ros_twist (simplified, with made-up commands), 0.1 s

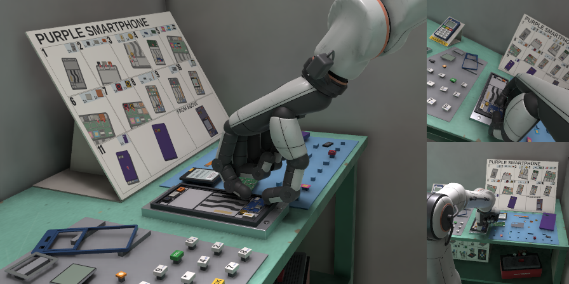R 567 22 784, 1 17 -99, 100 -9 0, 6, tips 25 46 155, 25 87 157, 9 61 104, -14 57 93, -31 55 84. Base. Camera 281 654 1098, 47 -83 -30, -88 -47 -5

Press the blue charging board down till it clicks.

twist: {linear: {x: 0.002, y: 0.000, z: 0.016}, angular: {x: 0.03, y: -0.05, z: 0.00}}
gripper: {position: 0.002}
thumb: {thumb_x: 0.000, thumb_y: 0.000, thumb_z: 0.000}
index: {index_x: 0.004, index_y: -0.016, index_z: 0.002}
middle: {middle_x: 0.000, middle_y: 0.000, middle_z: 0.000}
ring: {ring_x: 0.000, ring_y: 0.000, ring_z: 0.000}
little: {little_x: 0.000, little_y: 0.000, little_z: 0.000}
cmd_vel: {linear: {x: 0.000, y: 0.000}, angular: {z: 0.00}}
